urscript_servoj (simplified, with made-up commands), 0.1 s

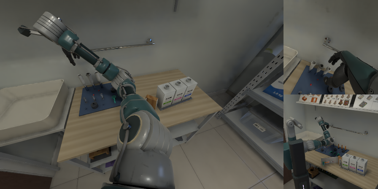R joints 52 63 -6 95 20 -113 56, 496 -568 320, 19 -11 -98, 26 -95 16, 50, tips 15 14 124, 24 79 125, 6 79 125, -10 40 67, -22 39 60. Torso joints 602. Base. Head -84 45. Camera 62 -86 565, 7 -70 -71, -99 -10 0
servoj([0.9081, 1.0956, -0.1097, 1.6497, 0.3535, -1.9641, 0.9806])
rq_move(123)
set_thumb([0.015, 0.014, 0.124])
set_index([0.024, 0.079, 0.125])
set_middle([0.006, 0.079, 0.125])
set_ring([-0.010, 0.040, 0.067])
set_little([-0.022, 0.039, 0.060])
set_torso([0.602])
set_base([0.000, 0.000, 0.0000])
set_head([-1.4666, 0.7854])

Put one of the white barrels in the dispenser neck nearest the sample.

servoj([0.7541, 1.1292, -0.0334, 1.6389, 0.3566, -1.9947, 1.0522])
rq_move(124)
set_middle([0.006, 0.078, 0.125])
set_little([-0.021, 0.039, 0.060])
